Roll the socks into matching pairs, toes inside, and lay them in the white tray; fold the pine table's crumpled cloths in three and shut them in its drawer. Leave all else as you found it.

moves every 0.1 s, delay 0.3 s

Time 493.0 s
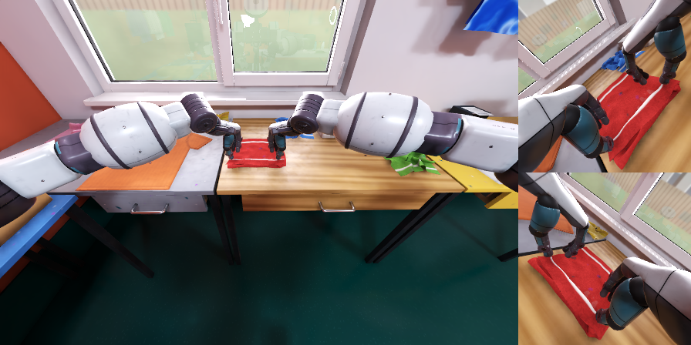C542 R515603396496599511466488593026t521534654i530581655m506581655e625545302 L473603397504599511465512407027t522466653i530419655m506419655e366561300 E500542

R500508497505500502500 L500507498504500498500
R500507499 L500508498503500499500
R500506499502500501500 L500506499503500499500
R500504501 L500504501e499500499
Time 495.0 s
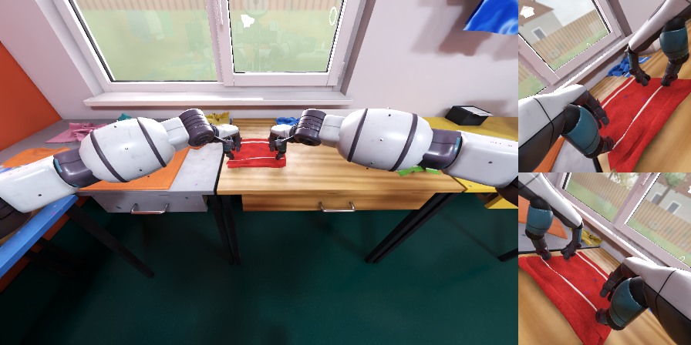C542 R516606402492597523467476591026t521534654i530581655m506581655e626550301 L473606403509597523466524409027t522466653i530419655m506419655e365565298 E500542

L500500488
L501502488
L500504492
L501505497e499498499
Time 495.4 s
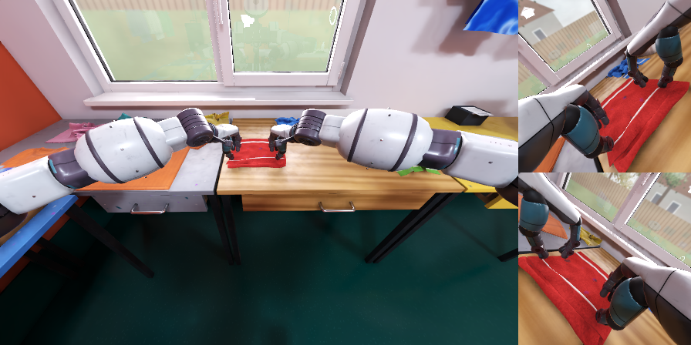C542 R516606402492597523467476591026t521534654i530581655m506581655e626550301 L473605400509597523466525409027t522466653i530419655m506419655e364565296 E500542

L500505500
L500504501
L500504501
L500502503
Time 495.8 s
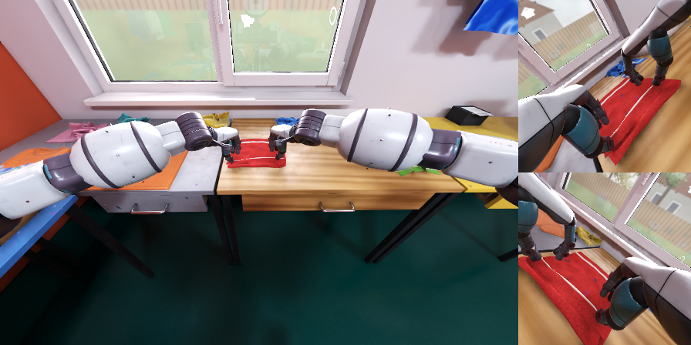C542 R516607402492597523467476591026t521534654i530581655m506581655e626550301 L473606397509597523466525409027t522466653i530419655m506419655e363565295 E500542

L500501506
L500500510t499499500
L499500513
L499501514
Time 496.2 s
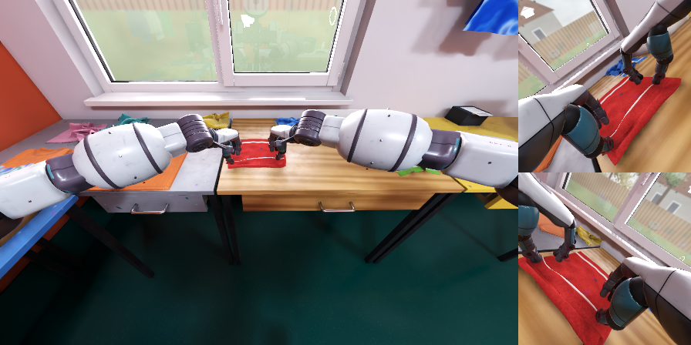C542 R516607402492597523467476591026t521534654i530581655m506581655e626550301 L473607398509597523466524409027t522466653i530419655m506419655e363566296 E500542

L499501509
L500500503
hold
hold
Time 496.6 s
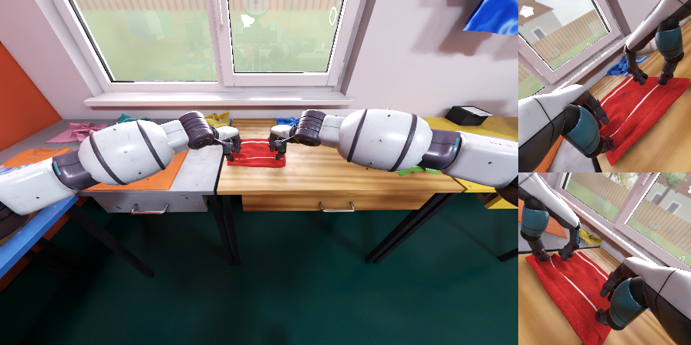C542 R516607402492597523467476591026t521534654i530581655m506581655e625550301 L473608403509597523466524409026t521465653i530419655m506419655e365566298 E500542

R500494500t500499500i500501500m500501500 L500494500499501501500t500502500i500499500m500499500
R500487499498498499500t500496500i500505500m500504500 L500487499498502501500t500506500i500495500m500495500
R500483499497496499500t500492500i500508500m500508500 L500482500498504501500t500509500i500492500m500492500
R500484501497495498500 L500484501497505501500
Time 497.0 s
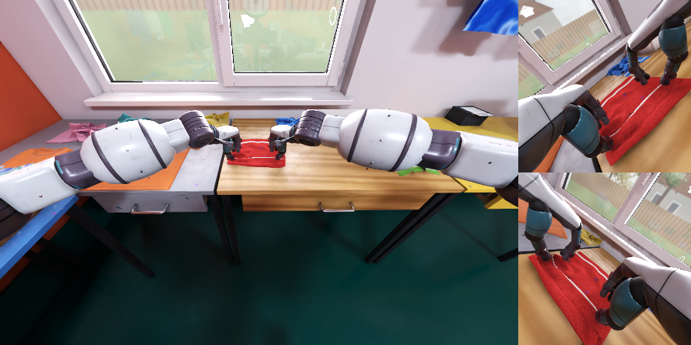C542 R516607402492597523467476591026t521534654i530581655m506581655e626550301 L473607403509597522466524409026t521465653i530419655m506419655e366565298 E500542

R500488505496492498500 L500488505496508501500t500503500
R500493510496489498500 L501492510496511502500e504485508
R500495515496486499500e494486506 L501495515496514502500
R500496519496484498500 L502495518496516502500
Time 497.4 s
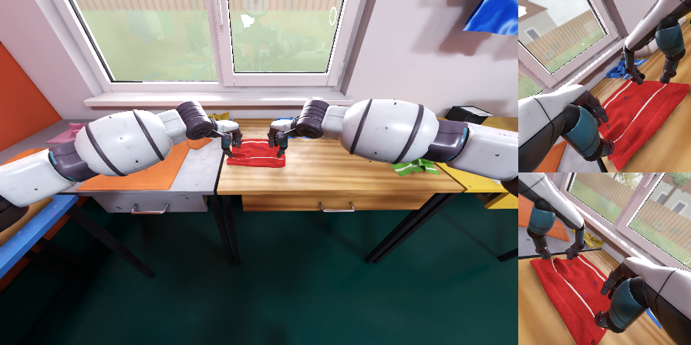C542 R516600402493598519461480590041t521527654i530588655m506589655e625545302 L473601403508598518460520411042t521473653i530411655m506411655e366561300 E500542

R501494523497483498500 L502496521497517501500
R500497524498482498500 L502496523498518501500
R501498526498481499500 L501499525498518502500
R500499525498481498500 L503498525498518502500
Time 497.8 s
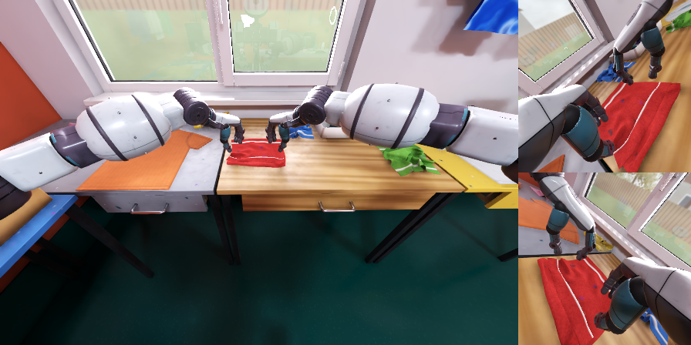C542 R516598408493599511443487581042t521527654i530589655m506590655e620540306 L474598409508599511441514420042t521473653i530411655m506411655e371556305 E500542

R500500524498482498500 L503500523498518502500
R499501522499483498500 L502500521499517502500
R499503521499484498500e468507516 L501503520499517503500e533497518
R500505520499484498500e464505517 L501504519499516503500e536495519
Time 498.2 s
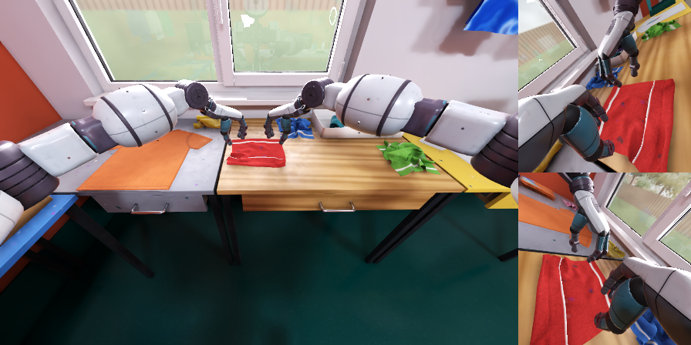C542 R516597417493600506425490565042t521527654i530589655m506590655e613543310 L475597417508599506424510435042t521473653i530411655m506411655e379556310 E500542

R500507521500484498500 L502506520499516502500e539496518
R499510521500484498500 L501509520499516502500
R499512520500485498500 L501510519500515502500
R499510518500486498500 L502509517500513502500
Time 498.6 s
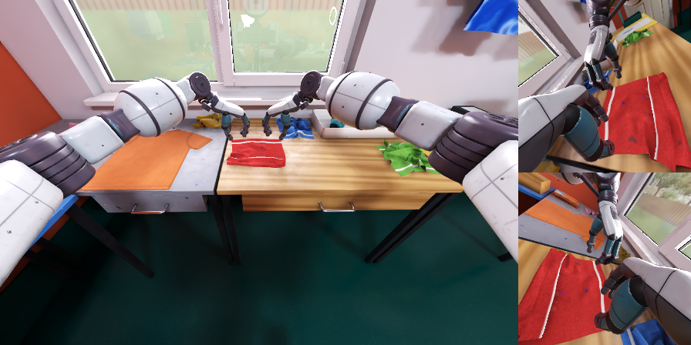C542 R516598427494600502410493543042t521527654i530589655m506590655e595547320 L476599427506600502409506459042t521473653i530411655m506411655e397555320 E500542

R499508514500489498500 L501508513500510502500
R499505509500493498500 L501505508500508502500
R500503505500497498500 L500503504
hold
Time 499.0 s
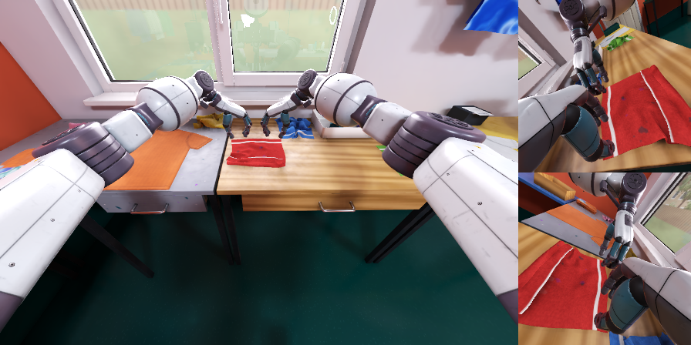C542 R515602435495600501403495522042t521527654i530589655m506590655e574548326 L476602434505600500402505479042t521473653i530411655m506411655e417553327 E500542

hold
hold
R500504501 L499503502500499500500
R499508503500501499500 L499507504500498500500
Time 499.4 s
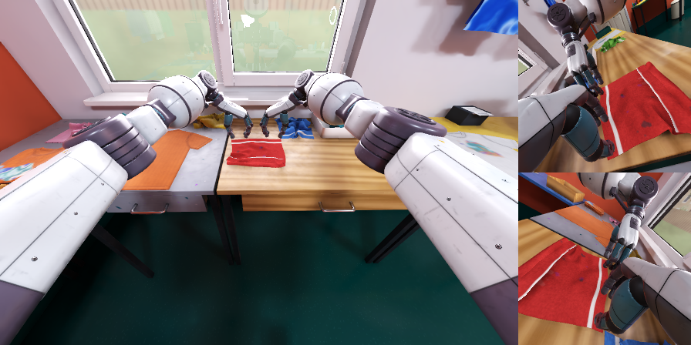C542 R515603437496600500402496518042t521527654i530589655m506590655e568548327 L477604436504600500401503484042t521473653i530411655m506411655e422552328 E500542

R499510504 L500510505500498500500
R499509504500502500500 L500509505500498501500
R499509504500502500500 L500509504500497501500
R499509503 L500508504
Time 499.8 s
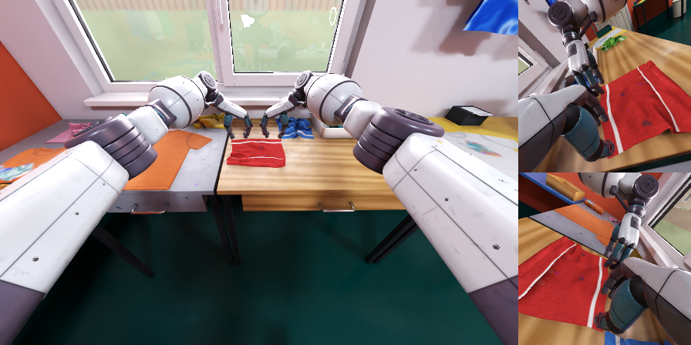C542 R515605438497600500402497519042t521527654i530589655m506590655e565548328 L476605437503600500402503482042t521473653i530411655m506411655e424552328 E500542

R498505502500501499500
hold
hold
L500501500500499500500t500501500
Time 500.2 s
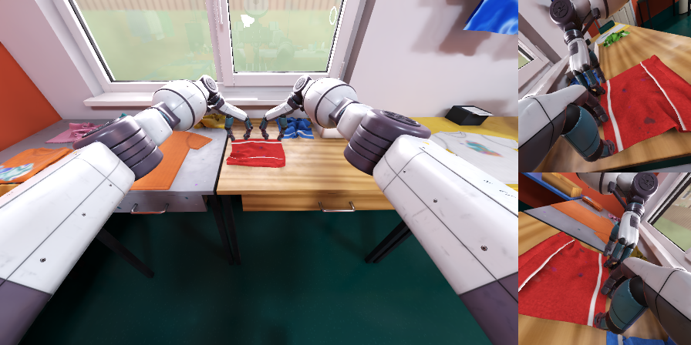C542 R515608439497600500402497521042t521527654i530589655m506590655e561549328 L476609439503600500402503479042t521473653i530411655m506411655e427553329 E500542

hold
hold
Rt500501499
R501502500 L500502501t501501500
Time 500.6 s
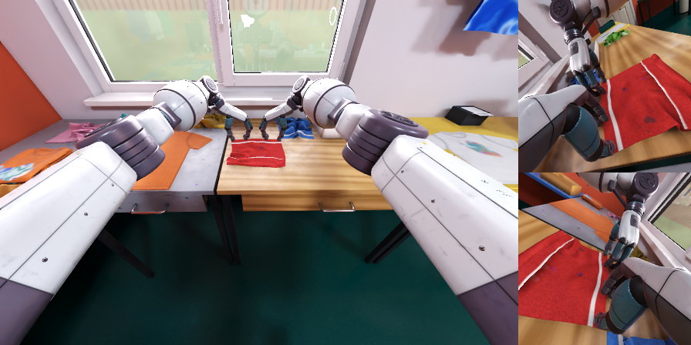C542 R515608439498600500402498522042t521526654i530589655m506590655e561549328 L476609439502600500402502478042t521473653i530411655m506411655e426553329 E500542

L500503501
R500502500
R499503501 L500504500
hold
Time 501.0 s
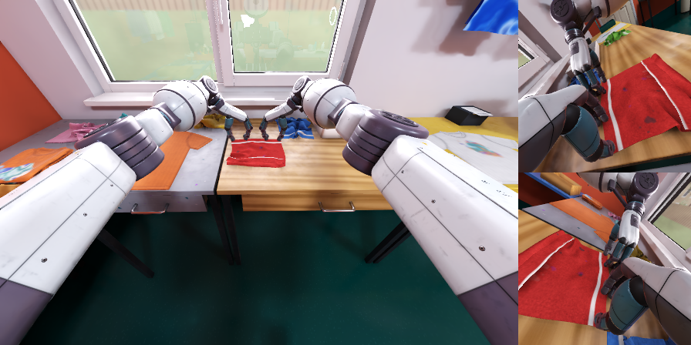C542 R515609439498600500402498522041t521527653i530589655m506590655e561550328 L476609439502600500402502478042t521473653i530411655m506411655e426553329 E500542

R500503500t500500501
R500504500
hold
hold
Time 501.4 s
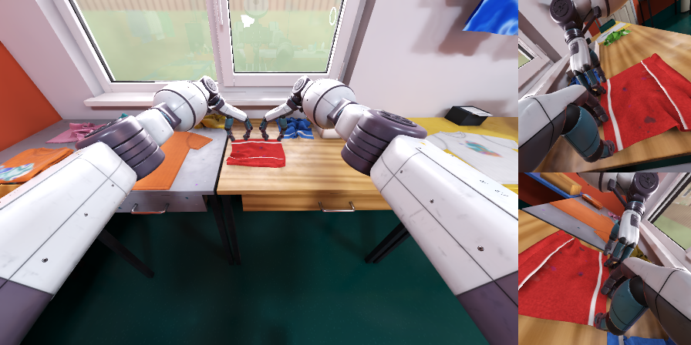C542 R515609439498600500402498522042t521527653i530589655m506590655e561550328 L476609439502600500402502478042t521473653i530411655m506411655e426553329 E500542

Rt501501500i500498500m500498500 Lt501500500i500502500m500502500
Rt501505500i500495500m500494500 Lt501496500i500505500m500505500
R500504501500500501500i500495500 L500505501i500505500
Ri500495500m500494500 Lt500496500i500505500m500505500
Rt500505500i500495500m500494500 Lt500496500i500505500m500505500
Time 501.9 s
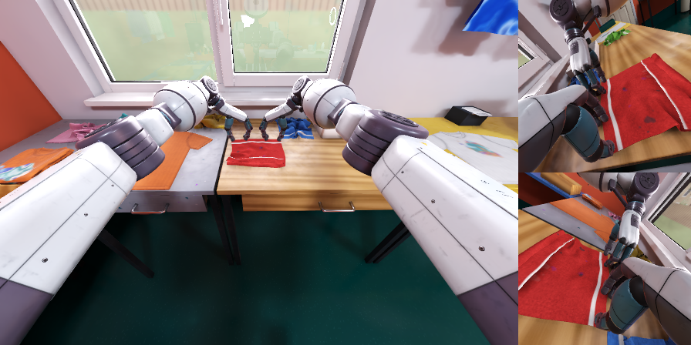C542 R515609439498600500402498522040t521527653i530588655m506588655e561550328 L476609439502600500402502478041t521473653i530412655m506412655e426553329 E500542

Rt500505500i500495500m500494500 L501504501t500496500i500505500m500505500
Rt500505500i500495500m500494500 Lt500496500i500506500m500505500
Rt500506500i500495500m500494500 Lt500496500i500506500m500505500
Rt500506500i500495500m500494500 L501505500t500495500i500506500m500505500
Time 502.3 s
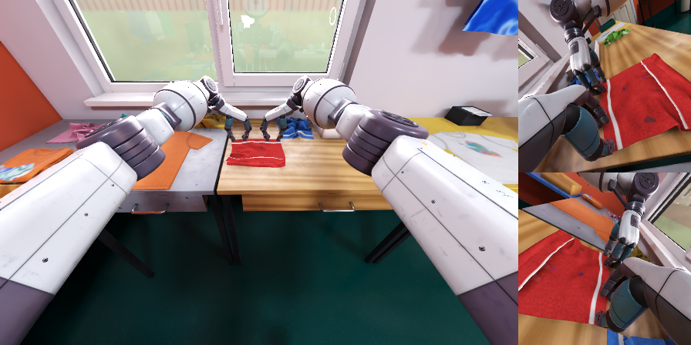C542 R515609439498600501402498522029t521532653i530581655m506580655e561550329 L476609439502600500402502478032t521470653i530418655m506418655e426553329 E500542

Rt500506500i500495500m500494500 Lt500495500i500506500m500505500
Rt500507500i500494500m500494500 L500505501t501495500i500506500m500505500
Rt501507500i500494500m500494500 Lt501495500i500506500m500505500
Rt501508499i500494499m500494499 Lt501494500i500507500m500505500
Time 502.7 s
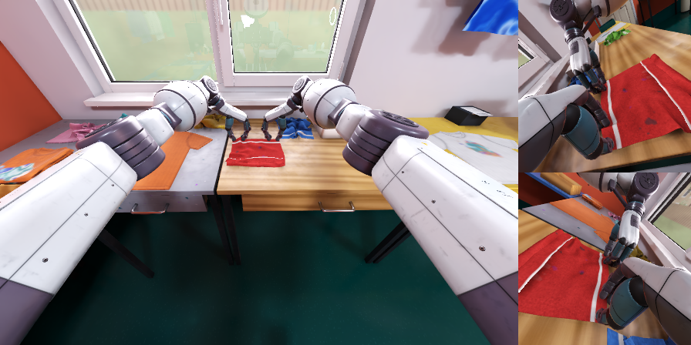C542 R515609439498600501402498522019t521536654i530576655m506574655e561550329 L476609439502600500402502478023t521467653i530424655m506424655e426553329 E500542

Rt501508499i500494499m500494499 Lt500494500i500507499m500505500
R499504501t500508499i500495500m500494500 L500505501t500493500i500509499m500505500
Lt501499500i500503499m500506500
Rt500505500i500496500 Lm500506500
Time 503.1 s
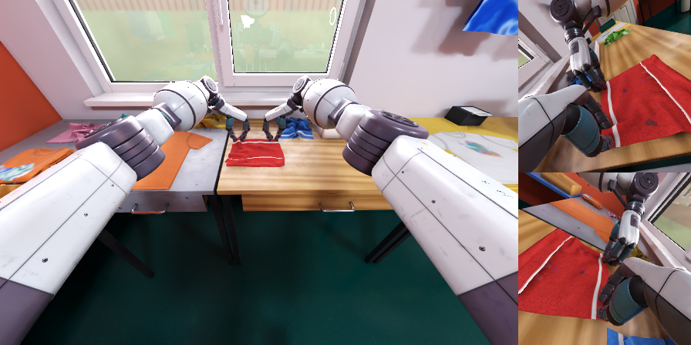C542 R515609439498600501402498522003t521543654i530568654m506565655e561550329 L476609439502600500402502478012t521463654i530431656m506431655e426553329 E500542

R500504501t500505500i500496500 Lt501494499i500504499m500501499
Rt500506499i500496499 Lt502485496i500510497m500502498
Rt500506499i500497499 Lt502477492i499515494m500504496
Rt501512496i499492497m500497498 Lt503475491i499517492m500506496
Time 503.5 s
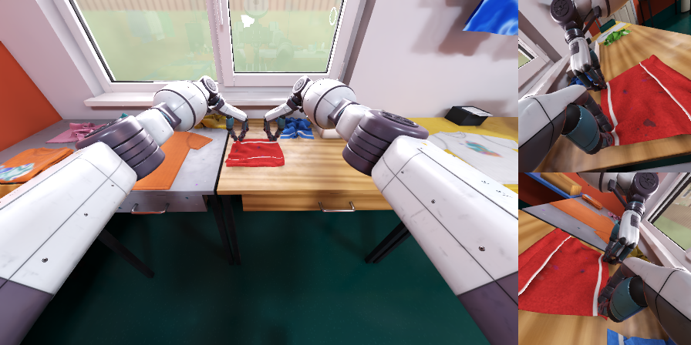C542 R515609439498600501402498522000t521548654i530564655m506561655e561550328 L476609439502600500402502478002t521459653i530436655m506438655e426553329 E500542

Rt502520493i499487495m500494497
Rt503527489i499483493m501492496 Li498517493m501505498
hold
L500504500t504481493
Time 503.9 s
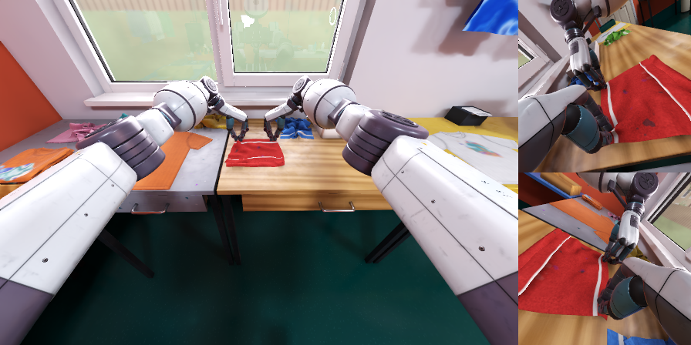C542 R515609439498600501402498522000t521549654i530562655m506560655e561550329 L476609439502600500402502478000t522455653i531437655m506439653e426553329 E500542

Ri496486494
L500505501t505480493m500503499
hold
Li496517493
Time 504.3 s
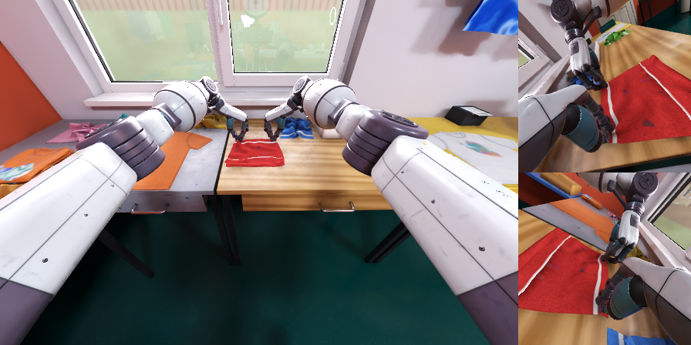C542 R515609439498600501402498522000t521551653i534559654m507558654e561550328 L476609439503600500402503478000t519451652i533438655m507441652e426553329 E500542

R499505501
hold
Li492512495m500505498
R499504501
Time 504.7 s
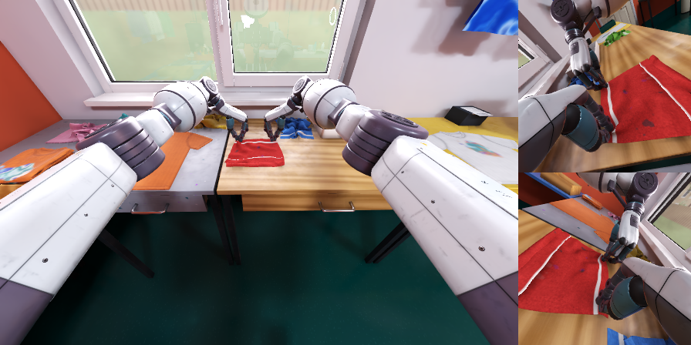C542 R515609439498600501402498522000t521551653i533559654m507558654e561550328 L476609439503600500402503478000t519450652i536440654m506441652e426553329 E500542

Li494513494
L500505501t507481493
Li498515493
hold
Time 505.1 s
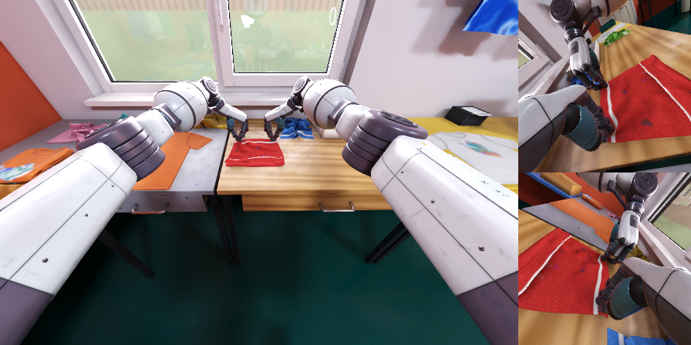C542 R515609439498600501402498522000t521551653i533559654m507558654e561550329 L476609439503600500402503478000t516450651i530440654m505440653e426554329 E500542

Li495514494
R499505500 Li494513494
hold
R499504501
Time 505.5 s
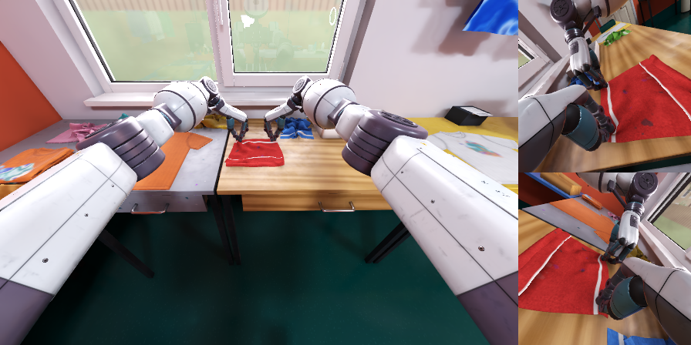C542 R515609439498600501402498522000t521551653i533559654m507558654e561550329 L476609439503600500402503478000t518449651i535441654m506440653e426553329 E500542

Li499515493
hold
hold
hold
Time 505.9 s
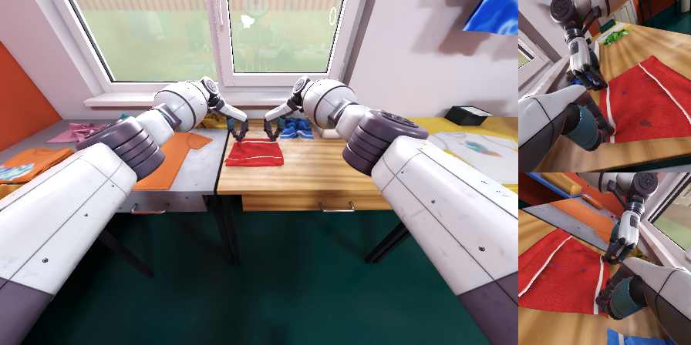C542 R515609439498600501402498522000t521551653i533559654m507558654e561550329 L476609439503600500402503478000t515449651i528440654m505439653e426554329 E500542

R500500501t503522491i496488495m500496497 L499503501501500499500
R500497501500501500500t502507496i497499498m499508500 L498500501501500497500
R499495501t501487499i497518501m499525503 L498499501501500496500
R500496500500502500500t501479500i499526500m499524501 L499499500501500496500
R499498500t501478501i500519499m500515499 L500499500501500496500
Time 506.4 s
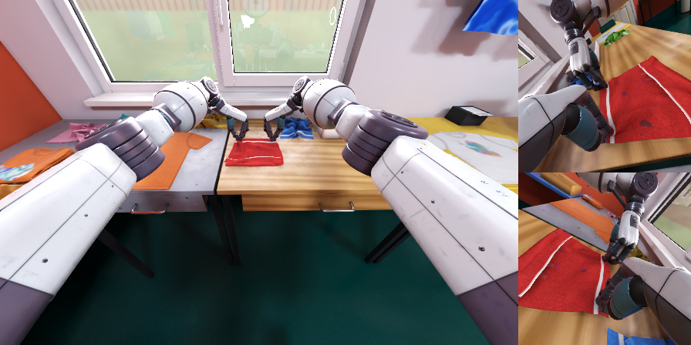C542 R515609439498600500402498522000t521551653i533560654m507559654e562550328 L476609439504600501402504478000t515450651i527440654m505439653e424554328 E500542

R498500501500502501500t500486501i499515500m500510499 L499500500501500496500
R495500501500502501500i499507500 L499500500501500495500
R496500501500503500500 L498501500501500495500
R495500501 L498500500501500495500
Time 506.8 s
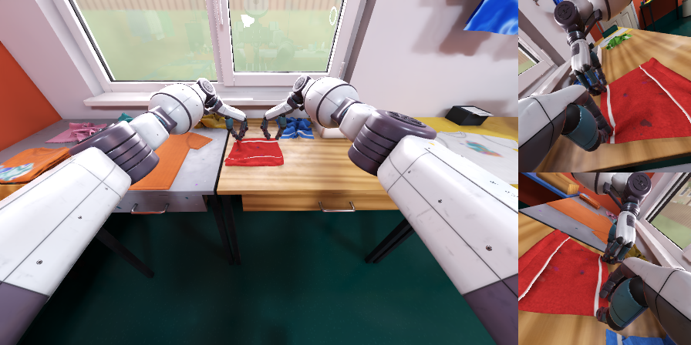C542 R514607439498600500403498524031t521531653i531582654m506583654e564550328 L476609439509600502403510478000t515450651i527440654m505439653e422556327 E500542

R495500501500502500500 L499500500502500495500
R494500501500503500500 L499500500502500495500
R495500501 L499501499501500495500
R496500501500502500500 L500501499501500495500
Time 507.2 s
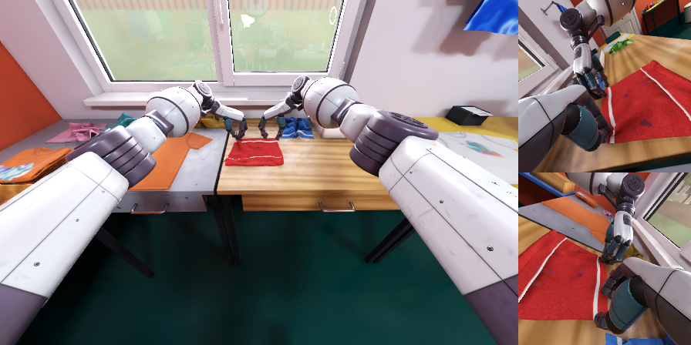C542 R512607440497600501404497527040t521528653i530588654m506588655e565550328 L476608439516599504404517479000t515450651i527440654m505439653e419559326 E500542

R497500501 L499501500501500496500
R497501501500501500500 L499500500501500496500
L499501500
R499502501 L499501500500500497500
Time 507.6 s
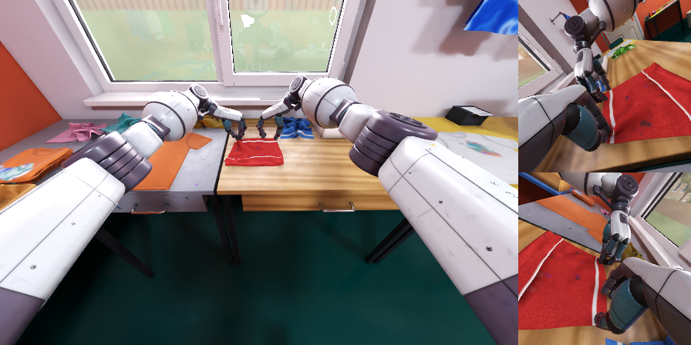C542 R510607440498600500405497531040t521528653i530588654m506588655e565550328 L476609439523597506405524479000t515450651i527441654m505439653e416561325 E500542

R500504500 L500501500501500497500
R500506500 L500501500501500497500
R500507500 L500501500
R500505500
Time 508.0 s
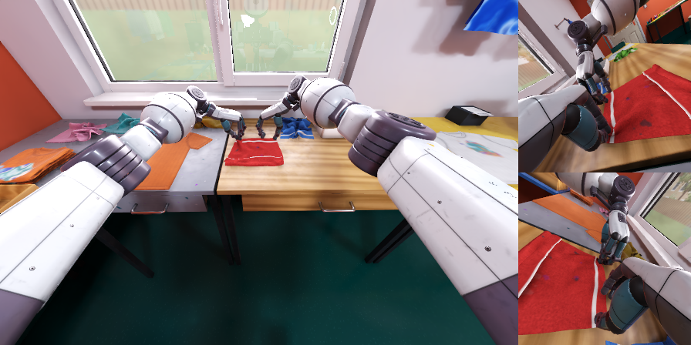C542 R510607440497600501405497531040t521528653i530588654m506588655e564550328 L476608439528596506406528479000t515450651i527441654m505439653e415563325 E500542

hold
hold
hold
hold
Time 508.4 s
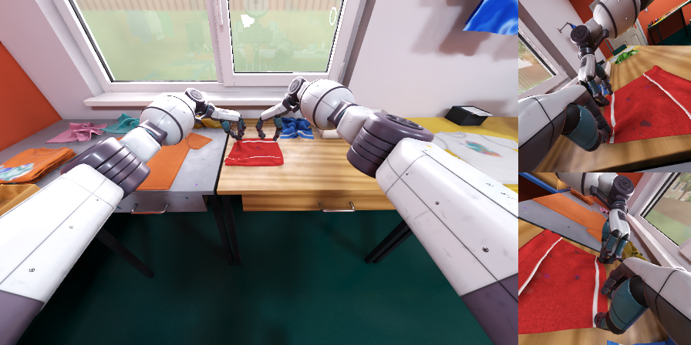C542 R510609440498600501405498531040t521528653i530588654m506588655e564551328 L476608439530595507407530479000t515450651i527440654m505439653e415564325 E500542

hold
L500502501
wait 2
R499504501t500504500i500497500m500496500
R498505501t500506500i500496500m500495500
R497505501i500496500m500495500
R497504501t500506500i500495500m500495500
R497504502t500505500i500496500m500495500
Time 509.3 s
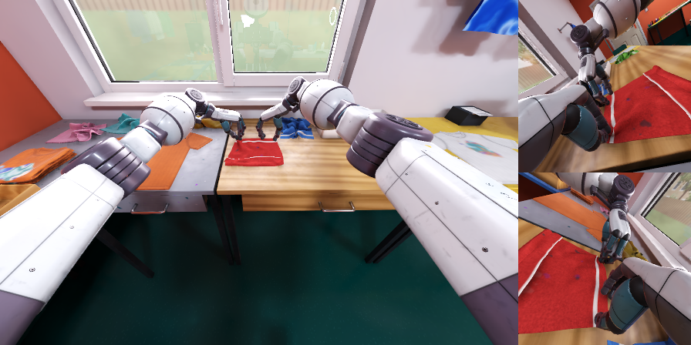C542 R510609441498600501405498531038t521528653i530587654m506586655e563551328 L476608439529595507407530479000t515450651i527440654m505439653e415564325 E500542

R497504502t500505500i500495500m500495500
R497504501t500505500i500495500m500495500
R497504501t500506500i500495500m500495500
R496504502t501506500i500495500m500495500
